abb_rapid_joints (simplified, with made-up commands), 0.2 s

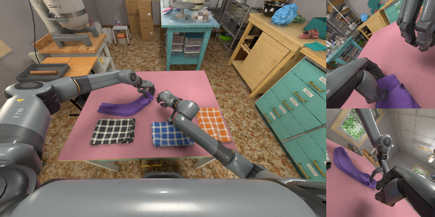R joints 9 28 -43 117 5 -39 23, 531 13 185, 39 29 -87, 68 55 49, 6, tips 17 36 124, 25 58 125, 6 58 125, -14 59 121. L joints 68 50 -86 67 -73 33 154, 644 97 133, -2 1 -100, -69 72 2, 33, tips 17 -22 123, 26 -71 125, 6 -72 125, -15 -71 121. Torso joints 633. Base. Head 0 54. Camera 122 0 694, 58 0 -81, 0 -100 0
T_ROB_R: MoveAbsJ [9.0,28.2,-43.4,117.4,4.5,-38.9,23.4], v10, fine, tool0;
T_ROB_R: g_MoveTo 5.9;
T_ROB_R: Set_thumb [16.6,35.8,123.7];
T_ROB_R: Set_index [24.5,58.2,124.7];
T_ROB_R: Set_middle [5.6,58.3,124.5];
T_ROB_R: Set_ring [-13.6,58.9,121.3];
T_ROB_L: MoveAbsJ [67.7,49.5,-85.7,67.4,-72.9,32.6,153.7], v10, fine, tool0;
T_ROB_L: g_MoveTo 33.4;
T_ROB_L: Set_thumb [17.2,-21.7,123.5];
T_ROB_L: Set_index [25.7,-70.8,124.5];
T_ROB_L: Set_middle [5.6,-72.5,124.6];
T_ROB_L: Set_ring [-14.8,-71.4,121.1];
Set_torso [633.0];
Set_base [0.0,0.0,0.0];
Set_head [0.0,54.3];

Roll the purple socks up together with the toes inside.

T_ROB_R: MoveAbsJ [9.1,28.2,-43.4,117.3,4.6,-39.0,23.4], v10, fine, tool0;
T_ROB_R: g_MoveTo 6.4;
T_ROB_R: Set_thumb [16.6,35.9,124.0];
T_ROB_R: Set_index [24.2,57.8,125.1];
T_ROB_R: Set_middle [5.6,58.5,124.6];
T_ROB_R: Set_ring [-14.0,59.0,121.3];
T_ROB_L: MoveAbsJ [67.5,49.5,-85.9,67.1,-73.0,32.8,153.6], v20, fine, tool0;
T_ROB_L: g_MoveTo 13.8;
T_ROB_L: Set_thumb [18.2,-38.7,119.5];
T_ROB_L: Set_index [24.7,-61.8,122.5];
T_ROB_L: Set_middle [5.6,-67.5,122.6];
T_ROB_L: Set_ring [-13.8,-66.0,121.1];
Set_head [0.0,54.2];
